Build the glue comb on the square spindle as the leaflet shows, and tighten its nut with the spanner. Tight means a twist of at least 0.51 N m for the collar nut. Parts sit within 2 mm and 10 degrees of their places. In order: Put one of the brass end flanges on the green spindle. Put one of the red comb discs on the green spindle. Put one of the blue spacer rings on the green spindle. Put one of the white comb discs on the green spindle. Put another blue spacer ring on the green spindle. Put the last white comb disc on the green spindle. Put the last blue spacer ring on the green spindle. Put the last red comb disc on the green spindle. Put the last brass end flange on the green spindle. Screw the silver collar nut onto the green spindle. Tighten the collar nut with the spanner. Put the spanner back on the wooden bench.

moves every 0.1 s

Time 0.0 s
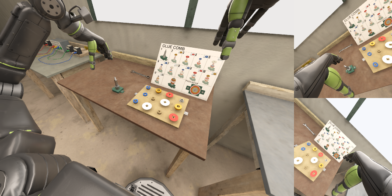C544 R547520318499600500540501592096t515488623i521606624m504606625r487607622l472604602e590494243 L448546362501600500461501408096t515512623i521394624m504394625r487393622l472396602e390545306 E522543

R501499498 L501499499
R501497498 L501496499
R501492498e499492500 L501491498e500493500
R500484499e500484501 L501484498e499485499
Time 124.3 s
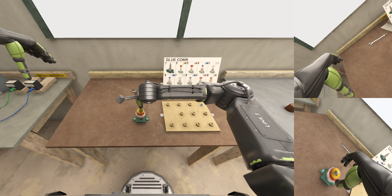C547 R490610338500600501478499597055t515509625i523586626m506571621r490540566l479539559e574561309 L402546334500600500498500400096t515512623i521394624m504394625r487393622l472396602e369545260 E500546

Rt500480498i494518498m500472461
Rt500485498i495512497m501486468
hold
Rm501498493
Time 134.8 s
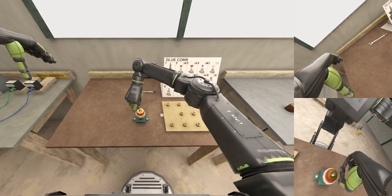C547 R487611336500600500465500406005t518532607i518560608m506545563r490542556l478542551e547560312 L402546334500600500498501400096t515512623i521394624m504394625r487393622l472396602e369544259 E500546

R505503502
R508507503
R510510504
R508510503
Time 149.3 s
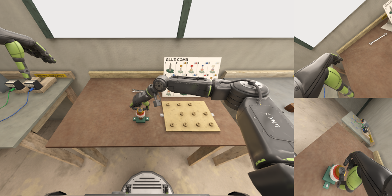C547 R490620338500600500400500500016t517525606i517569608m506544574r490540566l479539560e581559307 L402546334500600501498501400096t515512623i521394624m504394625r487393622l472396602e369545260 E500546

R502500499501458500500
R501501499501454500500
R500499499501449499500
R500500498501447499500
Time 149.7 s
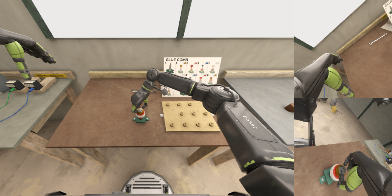C547 R490620338500600500424500434016t517525606i517569608m506544574r490540566l479539560e567568310 L402546334500600500498500400096t515512623i521394624m504394625r487393622l472396602e369545259 E500546

R501500498501448499500e441491505
R501499498501465499500
R502498499501485499500
hold
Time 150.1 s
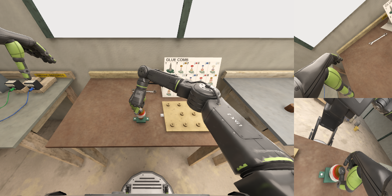C547 R490620338500600500458500409016t517525606i517569608m506544574r490540566l479539560e551565311 L402546334501600501498501400096t515512623i521394624m504394625r487393622l472396602e369544259 E500546

R503499500500500500500
hold
hold
hold
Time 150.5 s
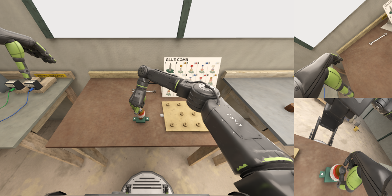C547 R490620338500600499458499409016t517525606i517569608m506544574r490540566l479539560e550565311 L402546334500600500498500400096t515512623i521394624m504394625r487393622l472396602e369544259 E500546

R501499498
Rt501505500i501495500
hold
Ri501495500
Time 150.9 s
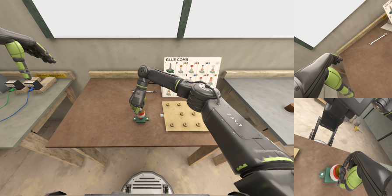C547 R490620338500600499458499409010t518529606i518565608m506544574r490540566l479539560e550565311 L402546334501600500498500400096t515512623i521394624m504394625r487393622l472396602e369544259 E500546

R501499499i500495500
Rt500501500i500495500
Rt500502500i500495500
Rt500503500i500501500
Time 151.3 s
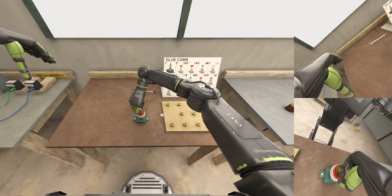C547 R490620338500600499458499409006t518531607i518560608m506544574r490540566l479539560e550565311 L402546334501600500498500400096t515512623i521394624m504394625r487393622l472396602e369544259 E500546

Rt500504500i500501500
Rt500501499i501497499
Rt500503498i501493497m500500497r500500498l501501498
Rt501505497i502491496r500500497
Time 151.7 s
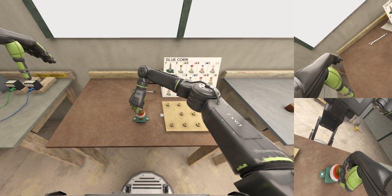C547 R490620338500600499458499409005t517532606i518560608m506544572r490540565l479539559e550565311 L402546334501600500498500400096t515512623i521394624m504394625r487393622l472396602e369544259 E500546

Ri501492496m500500497r500500497l501500497
R502499499500503500500t501506497i501492496m500500497r500500497l501500497
R502499499500510500500m500500497r500500497
R502499499500522500500m500500497r500500497l500500498e525501499
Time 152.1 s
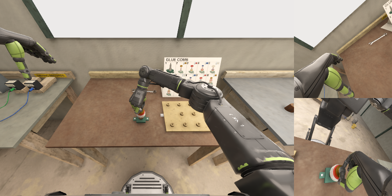C547 R490620338500600500448500414005t518532606i518560608m506544569r490540561l479539555e553566311 L402546334501600500498500400096t515512623i521394624m504394625r487393622l472396602e369544259 E500546

R502499499500538500500m500500497r500500497l500500498
R502498500500549500500e553501493
R503498500500554501500m500500497r500501497l500501498
R502498499500552501500e545486491
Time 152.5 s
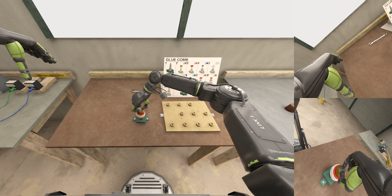C547 R490620338501600500405501470005t518533606i518561608m506544565r490540558l479540553e573566309 L402546334501600500498500400096t515512623i521394624m504394625r487393622l472396602e369544259 E500546

R502498499500545501500
R502498499500539501500m500501498r500501499l500501499e521476495
R501498499500536501500
R501498498500534501500
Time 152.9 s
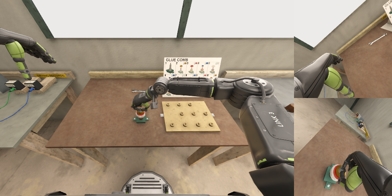C547 R490621338501600500404501527005t518533606i518561609m506545563r490541557l478541552e582556307 L402546334501600500498500400096t515512623i521394624m504394625r487393622l472396602e369545259 E500546

R501498498500532501500i502491495r499501499l500501499e504498499 Le500500500
R501498498499532501500e501516499
R502499498499536501500
R501499498500540500500
